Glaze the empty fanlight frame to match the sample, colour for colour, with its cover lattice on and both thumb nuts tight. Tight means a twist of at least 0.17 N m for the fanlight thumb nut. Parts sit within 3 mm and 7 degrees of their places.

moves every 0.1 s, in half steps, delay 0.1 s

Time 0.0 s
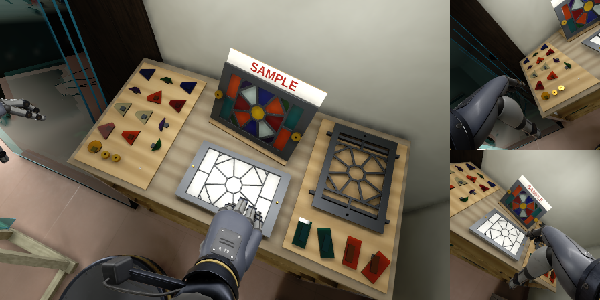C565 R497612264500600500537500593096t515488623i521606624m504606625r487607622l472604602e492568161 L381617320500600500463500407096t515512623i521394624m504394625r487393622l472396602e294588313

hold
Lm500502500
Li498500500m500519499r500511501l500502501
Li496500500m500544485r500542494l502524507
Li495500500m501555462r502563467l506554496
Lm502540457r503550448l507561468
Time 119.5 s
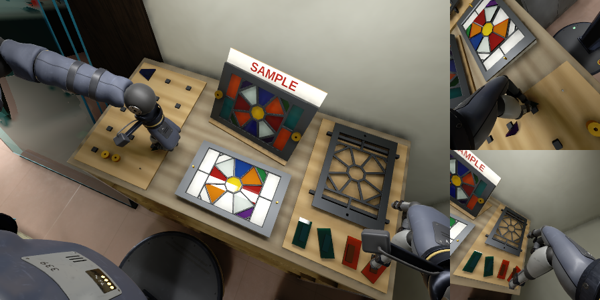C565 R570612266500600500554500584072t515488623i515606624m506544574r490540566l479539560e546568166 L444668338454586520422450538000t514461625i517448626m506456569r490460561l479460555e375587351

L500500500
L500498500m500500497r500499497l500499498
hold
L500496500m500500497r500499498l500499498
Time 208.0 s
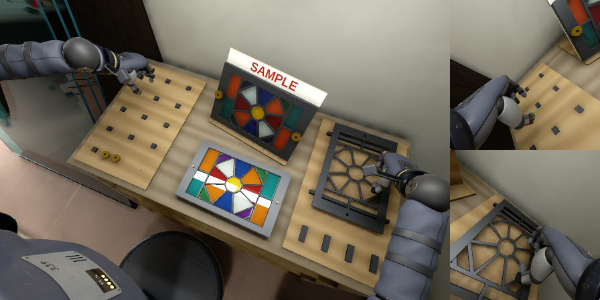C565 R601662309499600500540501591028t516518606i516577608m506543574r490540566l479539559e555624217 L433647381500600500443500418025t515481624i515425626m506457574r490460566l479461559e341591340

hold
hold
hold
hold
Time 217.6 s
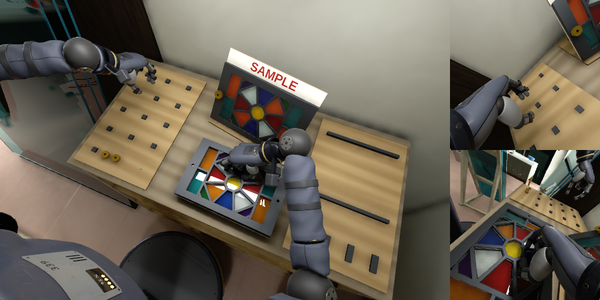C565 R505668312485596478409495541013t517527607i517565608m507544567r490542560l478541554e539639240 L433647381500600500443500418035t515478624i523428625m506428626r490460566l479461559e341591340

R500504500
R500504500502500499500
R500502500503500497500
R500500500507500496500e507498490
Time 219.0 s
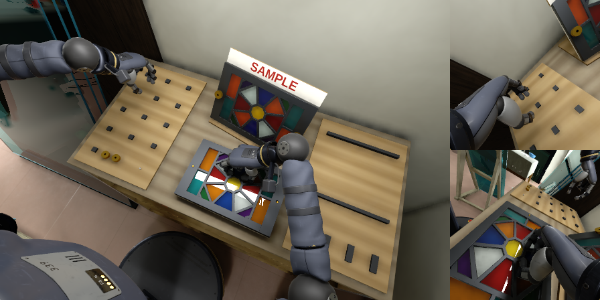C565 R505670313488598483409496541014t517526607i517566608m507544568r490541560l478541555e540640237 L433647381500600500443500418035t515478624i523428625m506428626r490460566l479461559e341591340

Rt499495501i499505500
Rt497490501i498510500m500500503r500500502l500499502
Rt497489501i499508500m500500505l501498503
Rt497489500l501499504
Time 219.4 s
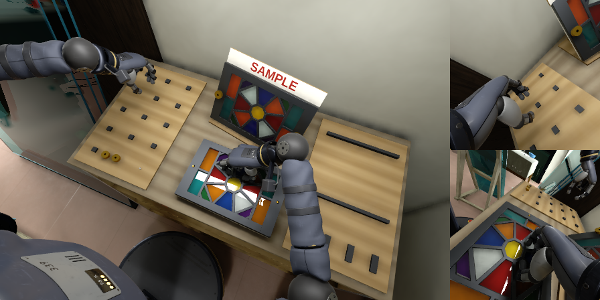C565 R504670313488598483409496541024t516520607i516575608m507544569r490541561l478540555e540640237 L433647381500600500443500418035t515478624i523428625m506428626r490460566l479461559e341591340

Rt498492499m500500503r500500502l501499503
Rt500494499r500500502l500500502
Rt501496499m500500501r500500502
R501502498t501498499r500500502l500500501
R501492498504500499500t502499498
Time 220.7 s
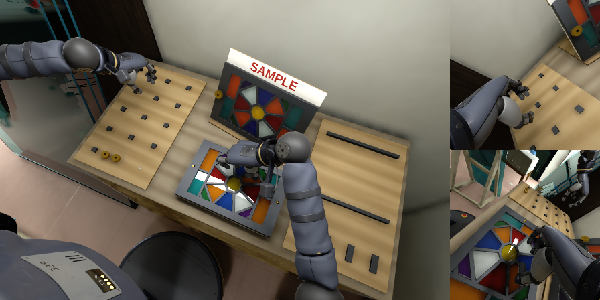C565 R505661313494600493409497541029t516516607i516578608m507544574r490540566l478539560e543638235 L433647381500600500443500418035t515478624i523428625m506428626r490460566l479461559e341591340

hold
R500500500
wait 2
R500476500 L496486493500508500500
R503450497502502499500 L489474484500518500500
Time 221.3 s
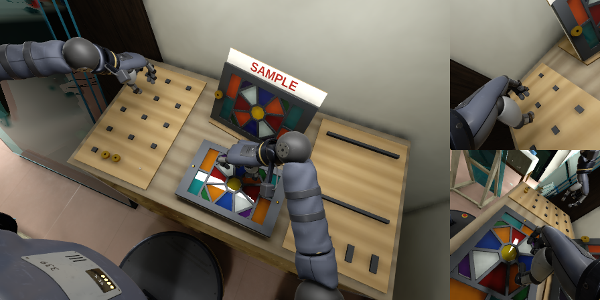C565 R505661313493600493409497541029t516516607i516578608m507544574r490540566l478539560e543638235 L433646381499600500443500418035t515478624i523428625m506428626r490460566l479461559e341591340

R525430486501512498500 L481476470499540498500
R553424474499524498500 L471484456499560498500
R585440456499540496500 L466490447500572500500
R609462443498552494500 L463496444500578500500
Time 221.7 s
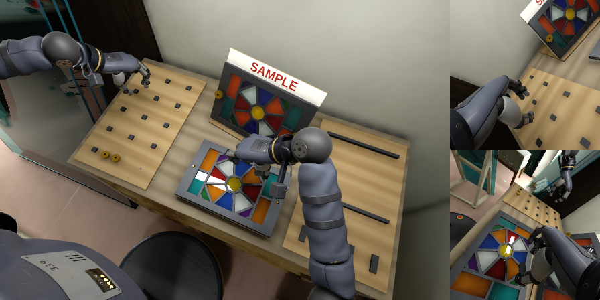C565 R513646309494600494415498552029t516516607i516578608m507544574r490540566l479539560e547633233 L428642374500600500419500442035t515478624i523428625m506428626r490460566l479461559e334591335

R621482438500556494500 L462498442500580500500
R624494439501558496500 L462498442500580500500
R624498439501558496500 L462500442498582501500
R624500439500558494500 L462502442498582499500
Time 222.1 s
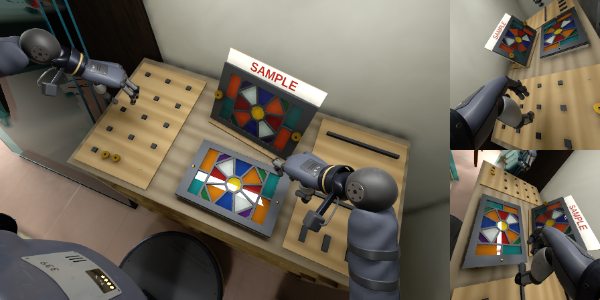C565 R539643296496600497444500583029t516516607i516578608m507544574r490540566l479539560e554627211 L421642361500600501400500497035t515478624i523428625m506428626r490460566l479461559e326592328

R624500439500558494500 L460502443498582499500
R623500437501556496500e499454411 L460500443498582501500
R619500438501556496500e497446420 L462500442499582502500
R614502442501554496500e493454433 L462502442499582502500e512494511
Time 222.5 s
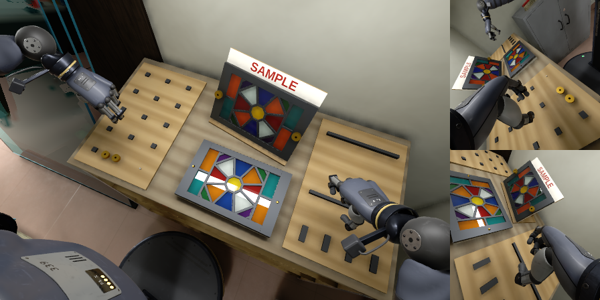C565 R566643283498600499484501599029t516516607i516578608m507544574r490540566l479539560e555619189 L412642349501600501416500554035t515478624i523428625m506428626r490460566l479461559e325592326

R598506451501546496500e492466450 L462510442498582501500e512494511
R580508460501538498500e494472466 L462518442498580501500
R553516474501524498500e496482478 L463538444499576502500
R528520488501512498500 L465560452499570502500
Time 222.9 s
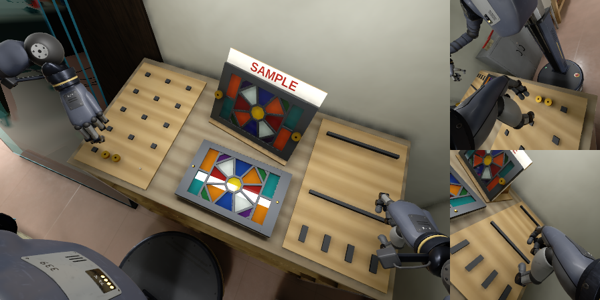C565 R586644273499600500516500599029t516516607i516578608m507544574r490540566l479539560e554610178 L405644337501600501461500592035t515478624i523428625m506428626r490460566l479461559e327592328

R511516495499506498500 L479576471499544502500
L492580488501518502500
L498568499
L498548501500500500500
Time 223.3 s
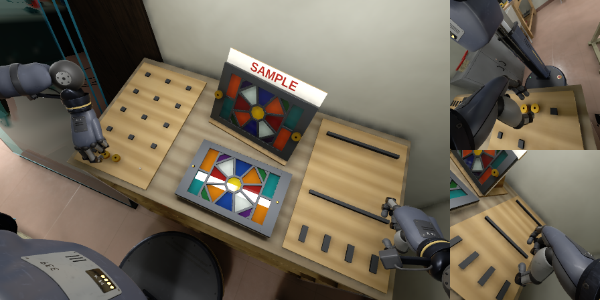C565 R588647272500600500520500598029t516516607i516578608m507544574r490540566l479539560e554609176 L401660331500600501488500599035t515478624i523428625m506428626r490460566l479461559e330594331

L500524500
hold
L500500500
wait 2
L498506501
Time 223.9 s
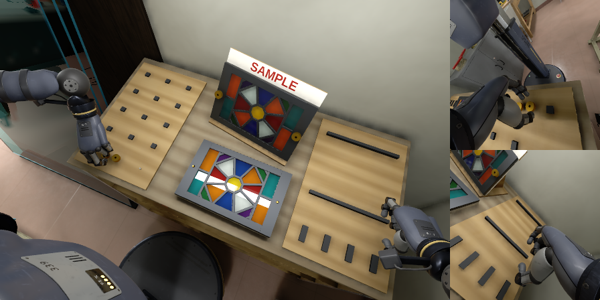C565 R588647272500600500520500598029t516516607i516578608m507544574r490540566l479539560e554609176 L401665331500600500487500599035t515478624i523428625m506428626r490460566l479461559e331596332

L499514502
L501516502
L500514500
L500510500
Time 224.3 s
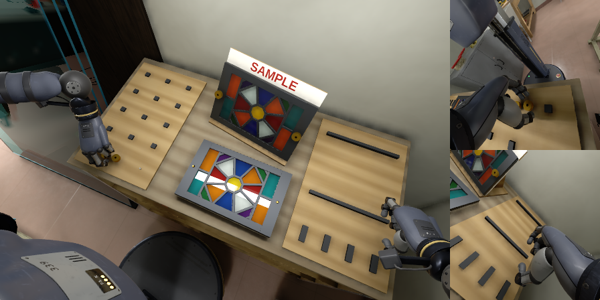C565 R588647272500600500520500598029t516516607i516578608m507544574r490540566l479539560e554609176 L401668331500600500487500599035t515478624i523428625m506428626r490460566l479461559e331596332

L500506500
hold
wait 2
Lt500496500i500504500m500505499
Lm500505499
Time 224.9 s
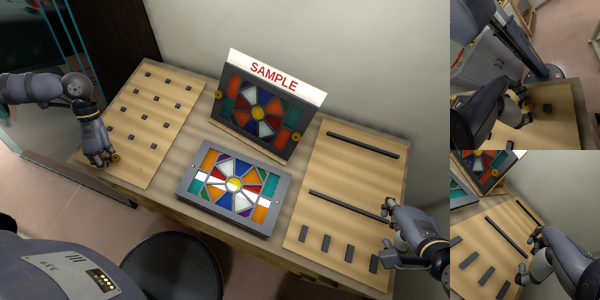C565 R588647272500600500520500598029t516516607i516578608m507544574r490540566l479539560e554609176 L401669331500600500487500599035t515478624i523428625m506428626r490460566l479461559e331597332

Li500504500m500505500
Lt500497500i500504500m500504500
Lt500497500i500504500m500504500
Li500504500m500505500
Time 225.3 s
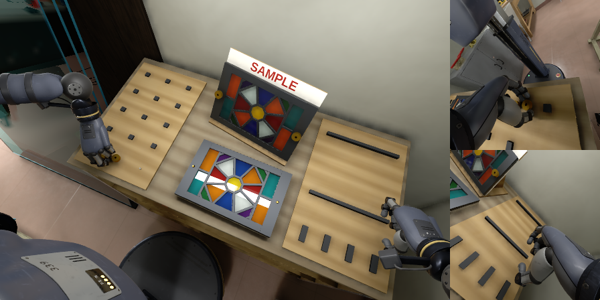C565 R588647272500600500520500598029t516516607i516578608m507544574r490540566l479539560e554609176 L401669331500600500487500599026t515474624i523433625m506434625r490460566l479461559e331597332

Lt500497500i500504500m500504500
Lt500499500i500504500m500502500
Lt500501500i500504500m500499500
Li500505500
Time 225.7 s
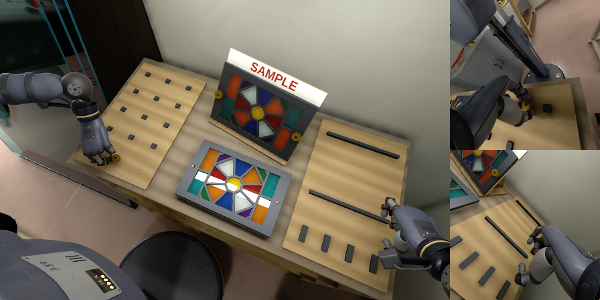C565 R588647272500600500520500598029t516516607i516578608m507544574r490540566l479539560e554609176 L401669331500600500487500599020t515473624i523438625m506437625r490460566l479461559e331597332

Lt500497500i500501500m500502500
Lt501492499i500502499m500505499r500500498l500500499
Lr500500497l500500497
Lm500503499r500500497
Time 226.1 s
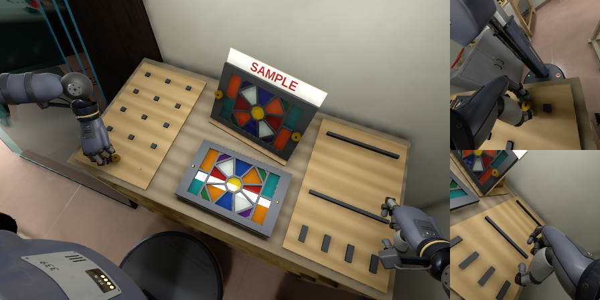C565 R588647272500600500520500598029t516516607i516578608m507544574r490540566l479539560e554609176 L401669331500600500487500599018t515472624i524440625m506438626r490460565l479461559e331597332

Li499502499m500504498r500500497l501500497
L500496500t500492498i499503499r500500497
L500492500r500500497l501499498
L500486500t500491498i500504499m499505498r500500497l500499498
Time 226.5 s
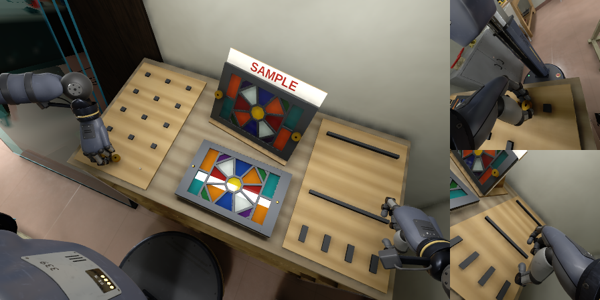C565 R588647272500600500520500598029t516516607i516578608m507544574r490540566l479539560e554609176 L401669331500600500487500599017t515471624i523440625m507438625r490460561l479461555e331597332

L500480500m499506498l500500498
L500472500r500499497l500500498
L499474498
hold
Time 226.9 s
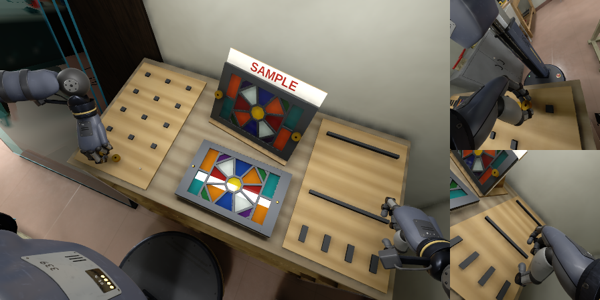C565 R588647272500600500520500598029t516516607i516578608m507544574r490540566l479539560e554609176 L401664332500600501487500599016t515471624i524441625m506438625r490460558l479460553e331596331

Lr500499499l500499499
L501500502
hold
Rt500500501i500501501 Li499503499r499499499l500499499
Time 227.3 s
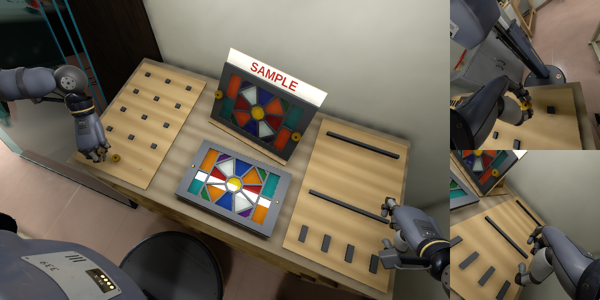C565 R588647272500600500520500598029t516516607i516578608m507544574r490540566l479539560e554609176 L401663331500600500487500599016t515471624i524441625m506438625r490459557l478459551e330596331

Rt501496508i500507510m499501511
Rt503487515i502517516m498514534
Rt498478515i504524513m499536546
Rt500477508i506518506m501557537
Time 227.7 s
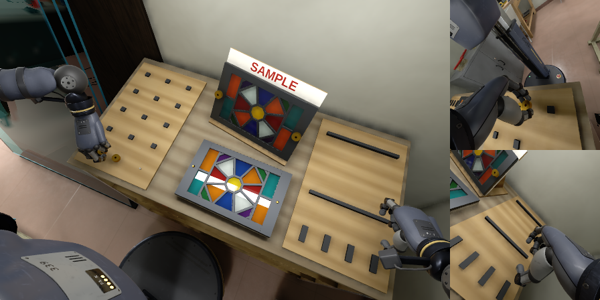C565 R588647272500600500520500598040t517511615i516587619m506545589r490540566l479539560e554609176 L401663331500600500487500599016t515471624i523441625m506438625r490458556l478458551e330596331

Rt499486501i506508500m502543516
Rt499494499i504502500m501526502
Rt499497499m500511499
hold
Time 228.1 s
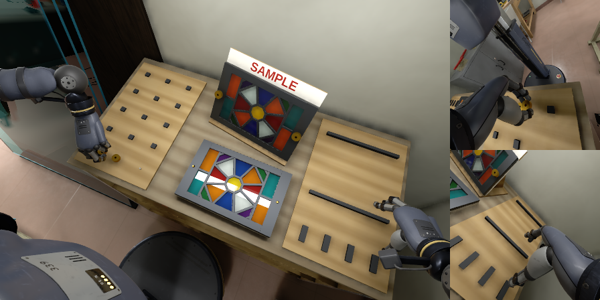C565 R588647272500600500520500598096t516489623i523603625m506600626r490540566l479539560e554609176 L401663331500600500487500599016t515471624i523441625m506438625r490458556l478458551e330596331

Rm500503500
hold
Rt500513502i500490501m500492500 L501490498t499491497r500499500
R501500502t499517502i500485501m500488500 L503472497500498500500
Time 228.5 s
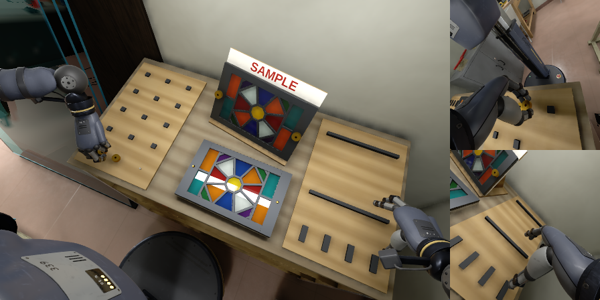C565 R588647272500600500520500598096t516488623i524606624m506606625r490540566l479539560e554609176 L401663331500600500487500599016t515471624i523441625m506438625r490458556l478458551e330596331

R501500502501498502500t499515501i500487501m500489500 L525462493500488500500
Rt500510500i500489500m500488500 L563466482500470500500e518488518
R500500500500500500500t500510500i500489500m500488500 L597476470498454501500
Rt500513500i500490500m500488500 L617484464498444501500
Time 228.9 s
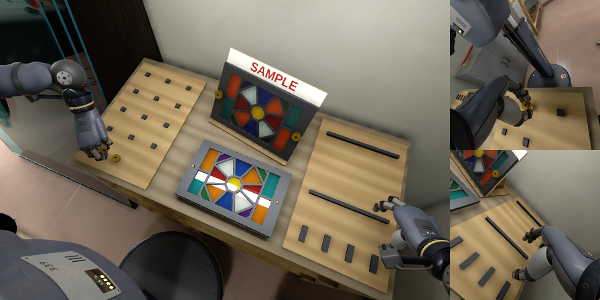C565 R588647272500600500519500598070t515505625i524589626m506592625r490540566l479539560e554610177 L407656329500600501477500597016t514471624i523441625m506438625r490457556l478458551e332594333

Rt500511500i500489500m500488500 L624490462500440500500t501489497m500506497
Rt500509500i500495500m500489500 L626494461499438498500t501488497i500504499m500507497
Rt500502500i500494500m500495500 L628498459499438498500t501487497e572492541
Rt500503500i500496500m500496500 L628498459499438498500i499504499
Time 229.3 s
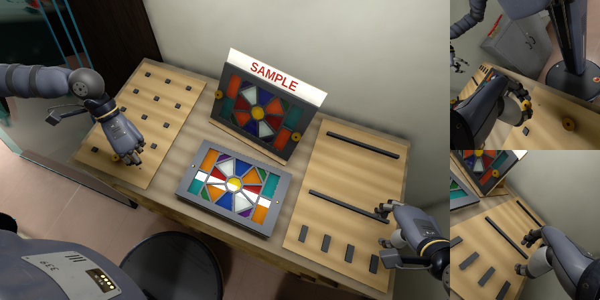C565 R588647272500600500520500598043t515519625i524576626m506576626r490540566l479539560e554610177 L433654322499600500438499579016t514471624i523441625m506438625r490457556l478458551e344595341

Rt500504499i500495499m500497499 L624498462501440498500m500508497
Rt500502500i500499500m500498500 L618500463501442498500
Re499500498 L614500463501444498500e612508526
Rt500499500e499500498 L618498461501442498500e626526517
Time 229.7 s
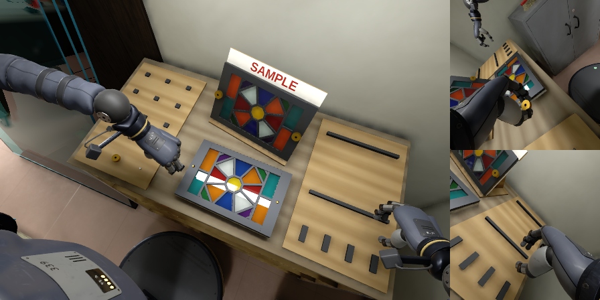C565 R588647272500600500520500598034t515522624i524571625m506572625r490540566l479539560e554610177 L460654314498600500410499545016t514470624i523441625m507438625r490457556l478458551e365592350

L626498461501440498500
L631498462501438496500
L630498460501436496500
L628500461501436498500
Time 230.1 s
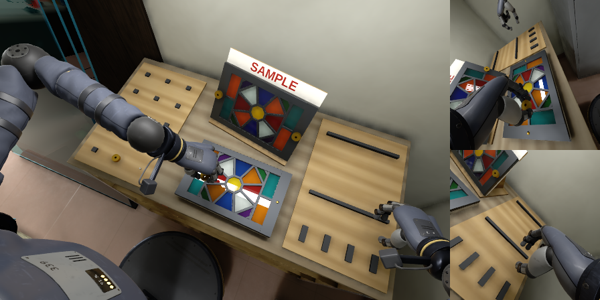C565 R588647272500600500520500598036t515522624i524573626m506572625r490540566l479539560e554610177 L486654306499600500400499503016t514470624i523441625m507438625r490457556l478458551e395597351

L628500461502438499500e657516440
L624502462502440499500e647506426
L615502465501444498500e630508416
L597504470501452498500e605510417
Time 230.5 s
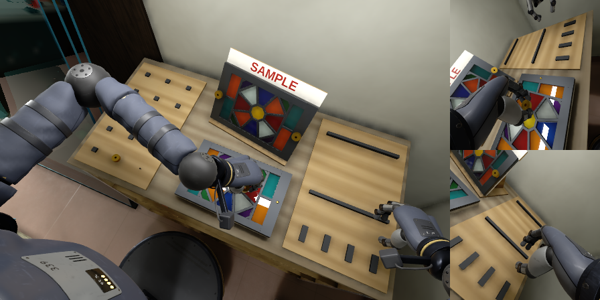C565 R588647272500600500520500598036t515521624i524573626m506572625r490540566l479539560e554610177 L513654298499600499409499459016t514470624i523441625m507438625r490457556l478458551e428601340

L576506476502462499500e579508427
L549514484502476499500e549510448
L527518492501486498500e526524467
L510512499e510522485
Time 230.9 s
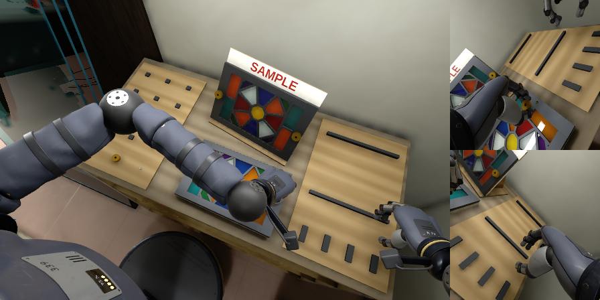C565 R588647272500600500520500598036t515521624i524573626m506572625r490540566l479539560e554610177 L530656292499600499424499435016t514470624i523441625m507438625r490457556l478458551e445603325

Lt501492498i500502499m499507497
L498500501
L498500501500500500500
L500502500t501491498
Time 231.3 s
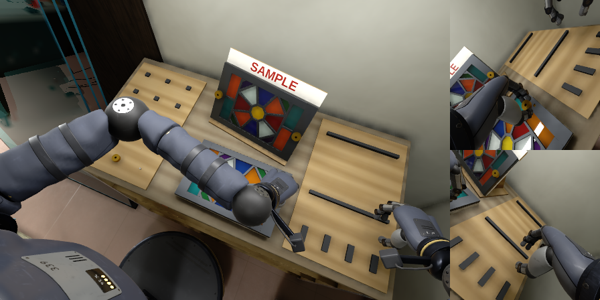C565 R588647272500600500520500598036t515521624i524573626m506572625r490540566l479539560e554610177 L531657292500600500426500433016t515471624i524440625m506438625r490457556l478458551e446606323

L508510498
L512518497t501490498
L508518498i499503499
L502516499t500490497e500522494
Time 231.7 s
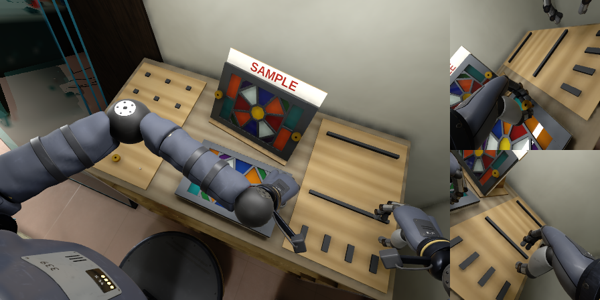C565 R588647272500600500520500598036t515521624i524573626m506572625r490540566l479539560e554610177 L533659292500600500426500433016t515471624i524440625m506438625r490457556l478458551e447607322

L498512501e495526497
L498510501e497522497
L501506502e501512496
L500506500500504500500
